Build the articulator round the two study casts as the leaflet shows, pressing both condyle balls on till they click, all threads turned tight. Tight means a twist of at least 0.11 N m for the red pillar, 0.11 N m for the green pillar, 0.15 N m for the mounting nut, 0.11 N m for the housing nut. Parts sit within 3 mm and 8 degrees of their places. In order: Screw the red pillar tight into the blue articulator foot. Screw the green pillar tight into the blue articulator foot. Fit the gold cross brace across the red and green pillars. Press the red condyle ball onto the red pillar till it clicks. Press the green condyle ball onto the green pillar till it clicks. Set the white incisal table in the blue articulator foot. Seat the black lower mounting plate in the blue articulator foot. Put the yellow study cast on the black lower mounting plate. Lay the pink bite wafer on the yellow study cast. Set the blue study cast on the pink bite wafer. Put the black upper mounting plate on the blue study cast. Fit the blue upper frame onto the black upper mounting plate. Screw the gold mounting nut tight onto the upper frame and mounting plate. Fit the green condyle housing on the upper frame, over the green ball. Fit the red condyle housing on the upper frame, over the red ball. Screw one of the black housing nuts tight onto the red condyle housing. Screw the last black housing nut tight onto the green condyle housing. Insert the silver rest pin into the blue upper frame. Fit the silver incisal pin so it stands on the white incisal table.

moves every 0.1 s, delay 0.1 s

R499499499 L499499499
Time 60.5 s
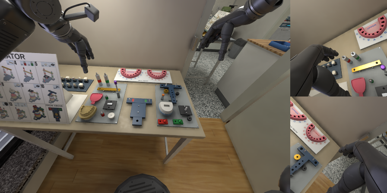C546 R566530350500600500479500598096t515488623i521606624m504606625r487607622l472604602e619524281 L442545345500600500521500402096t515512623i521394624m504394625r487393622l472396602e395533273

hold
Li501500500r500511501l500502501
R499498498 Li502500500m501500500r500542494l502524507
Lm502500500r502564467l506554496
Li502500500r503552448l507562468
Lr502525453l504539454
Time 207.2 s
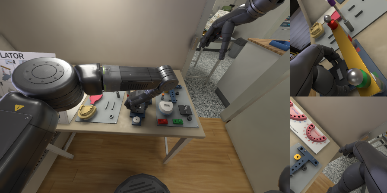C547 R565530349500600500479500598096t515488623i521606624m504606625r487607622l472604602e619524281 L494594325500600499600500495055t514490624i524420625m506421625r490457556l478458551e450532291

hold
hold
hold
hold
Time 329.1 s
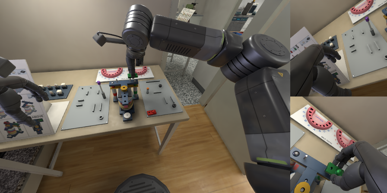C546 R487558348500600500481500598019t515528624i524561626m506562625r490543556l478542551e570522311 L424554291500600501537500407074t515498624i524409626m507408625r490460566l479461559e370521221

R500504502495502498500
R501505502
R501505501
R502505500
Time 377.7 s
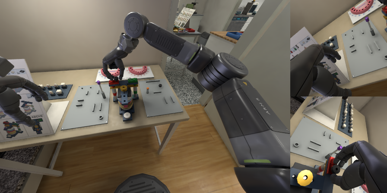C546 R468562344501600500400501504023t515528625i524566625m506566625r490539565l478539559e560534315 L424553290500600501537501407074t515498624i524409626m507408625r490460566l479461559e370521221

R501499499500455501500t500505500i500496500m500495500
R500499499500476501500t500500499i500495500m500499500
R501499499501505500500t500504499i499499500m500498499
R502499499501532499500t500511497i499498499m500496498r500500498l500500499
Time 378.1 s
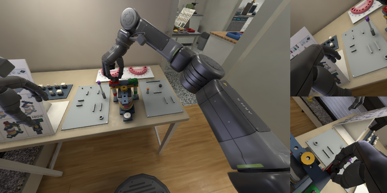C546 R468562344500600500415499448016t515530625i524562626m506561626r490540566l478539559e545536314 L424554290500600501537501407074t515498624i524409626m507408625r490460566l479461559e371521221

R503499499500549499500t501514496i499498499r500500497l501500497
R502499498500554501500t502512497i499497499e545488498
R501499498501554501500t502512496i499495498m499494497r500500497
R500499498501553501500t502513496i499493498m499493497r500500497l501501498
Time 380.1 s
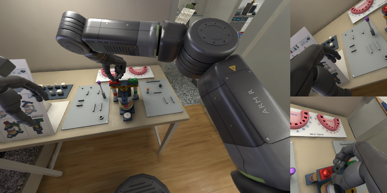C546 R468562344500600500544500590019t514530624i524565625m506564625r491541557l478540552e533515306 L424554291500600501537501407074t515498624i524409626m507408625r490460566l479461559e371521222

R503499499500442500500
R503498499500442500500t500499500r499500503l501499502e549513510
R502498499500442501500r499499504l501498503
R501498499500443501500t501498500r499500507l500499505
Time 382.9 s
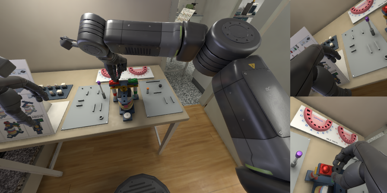C546 R468562344500600500519500598013t515533624i524561625m506561625r490540558l479540552e545515309 L424554291500600500537500407074t515498624i524409626m507408625r490460566l479461559e371521222

R501499499500539500500r500501499l500501499
hold
hold
Rr500502499l500501499
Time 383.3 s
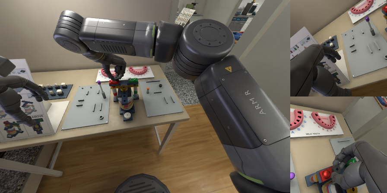C546 R468562344500600500559500581013t515533624i524561625m506561625r490541557l478541551e531516305 L424554291500600501537500407074t515498624i524409626m507408625r490460566l479461559e371521222

hold
hold
Rt500507498i499497499m500496499
Rt500501500i500499500m500499500r500499500
R501499499500499500500t500499500i500501500m500501500e497496498
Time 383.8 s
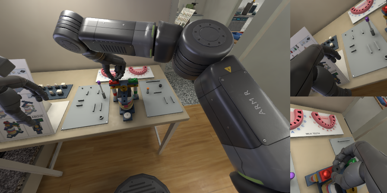C546 R468562344500600500559500581013t515533624i524561625m506561625r490543556l478542551e531516305 L424554291500600501537501407074t515498624i524409626m507408625r490460566l479461559e371521222

R501499499500495500500t500498500i500502500m500502500
R501499499500477500500t500498500i500502500
R502499499500458500500m500501500
R503499499500446500500m500501499
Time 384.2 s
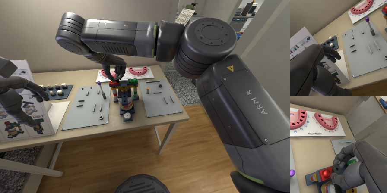C546 R468563344500600500549500587018t515530624i524563625m506563625r490542556l478542551e533515306 L424554291500600501537501407074t515498624i524409626m507408625r490460566l479461559e371521222

R503498499500443500500e553507511
R502498499500442501500
R501498499500442501500m500501500r500499502l500499501e546518508
R501498499500444501500t500499500i500501500m500501501
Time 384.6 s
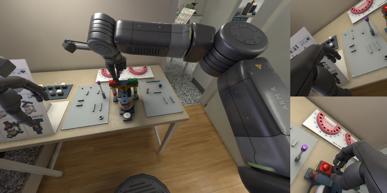C546 R468562344501600500476500597019t515530624i524564625m506564624r490542556l478542551e553517310 L424554291500600500537500407074t515498624i524409626m507408625r490460566l479461559e371521222

R502498499500445501500r500499505l501498505
R502499500499446501500i500501500r500499505l500500504
R501499501499447501500t500499500i500501500m501501500r500499503l500499503
R501499501500446501500r500500502l500500502
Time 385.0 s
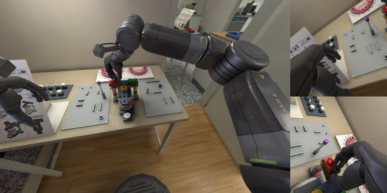C546 R468562344501600500416501555021t515529624i524564625m506565625r490540561l478540554e564527314 L424554291500600501537501407074t515498624i524409626m507408625r490460566l479461559e370521222

R501499500500445500500m501500500r500500504l501499505
R501499500500444500500t500504500i500496500m500495500e462513503
R501499500500443500500
R501499499500456501500t500504500m500495500
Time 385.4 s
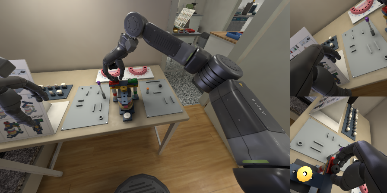C546 R468562344501600500401501484021t515529624i524565625m507565625r490540565l479539559e556536315 L424554291500600501537501407074t515498624i524409626m507408625r490460566l479461559e370521221

R501499498500476501500t500499500i500501500
R502499499501505500500t500505499i499498500m500498499l500500499
R502499499501532500500t501511497i499496499m500496498r500500498l500500497e535499503
R503499499500549500500t500509498i499496499m500498499r500500497l501500497
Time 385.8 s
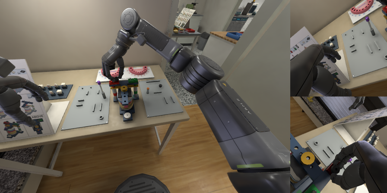C546 R468562344500600500413500450017t515530624i524563625m507561626r490540566l479539560e546536315 L424554290500600501537500407074t515498624i524409626m507408625r490460566l479461559e371521221

R502499498500554500500t501508498m500497499
R501499498500554500500t502509497i499495498m499496498r500500497l501501497
R500499498501554501500t503511497i499494498m499494497r500500497e522473493
R500499498501553501500t503512496i499493498
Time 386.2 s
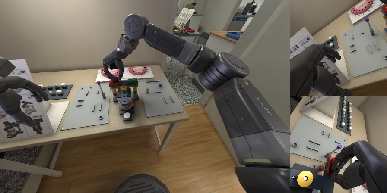C546 R468562344501600500401501517014t514532624i524562625m506561625r490540563l479539556e562533315 L424554290500600501537501407074t515498624i524409626m507408625r490460566l479461559e370521221

R500499498501553501500r500500497l500500498
R500499499500553501500m500494498l500500498
R500499499500555500500r500501497l500500498e470473492
R500499499500557500500
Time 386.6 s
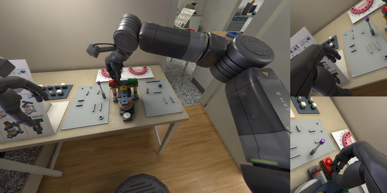C546 R468562344500600500437500577013t514533624i524562625m506560624r491540559l479540554e562522312 L424554291500600501537501407074t515498624i524409626m507408625r490460566l479461559e370521221

R499498499501558500500r499501498l500501498e452478489
R499498499501558499500
R500498499500559499500
R500498499500556499500t503510497i499495498m500496498r500501500e445511491
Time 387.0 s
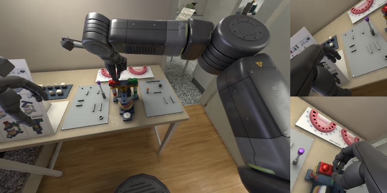C546 R468562344500600500509500600013t514533624i524562625m506560625r490541557l479541551e545513308 L424554291500600500537501407074t515498624i524409626m507408625r490460566l479461559e371521221

R500498499500539500500t501504499i500498499m500498499
Rt500499500i500501500m500501500r500500501
R501498499500503500500i500501500m500501500r500499500
R501499499500497499500t501498500i500502500m500502500
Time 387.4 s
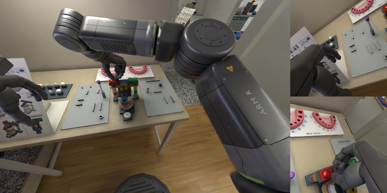C547 R468562343500600500558500581014t513532624i524562625m506561625r490542557l479541551e531515305 L424553290500600500537500407074t515498624i524409626m507408625r490460566l479461559e371521221

R501499499500479499500i500502500
R501499499500459500500i500502500l500500501
R502499499500446501500m500501500e553500512
R503499498499443501500
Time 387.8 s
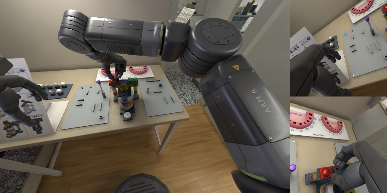C547 R468562344501600500536500593019t514530624i524564625m506564625r490541557l479541551e538515307 L424553290500600501537501407074t515498624i524409626m507408625r490460566l479461559e371521222

R502498498500442500500
R501499499500442500500m500501500r500500502l500500502e545518508
R501499500500443501500t500499500
R502499500499445501500m500501500
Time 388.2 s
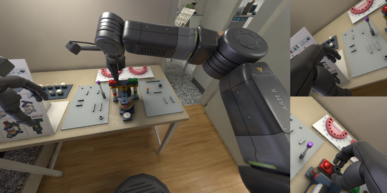C546 R468562343501600500459500591020t514530624i524565625m506564625r490540557l478541552e557520312 L424554291500600501537500407074t515498624i524409626m507408625r490460566l479461559e371521222

R502499500500446501500r500500502l500500502
R502499501500447501500i500501500
R501499500500447501500t501499500r500501504l501498503
R501499500499445500500t501499501r500500504l501498503
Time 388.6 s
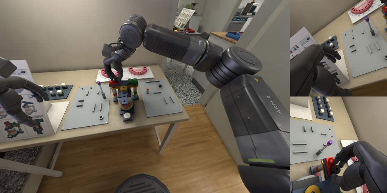C546 R468562344501600500409501541021t514529624i524565625m506565625r490540560l478541555e564531314 L424554291500600501537501407074t515498624i524409626m507408625r490460566l479461559e370521221

R501499500500445500500t501503501i500496500m500495500r500500505l501499504
R501499500500444501500
R501499499500454501500t500505500l500500502e454498497
R501499498500474501500t500505500i500496500
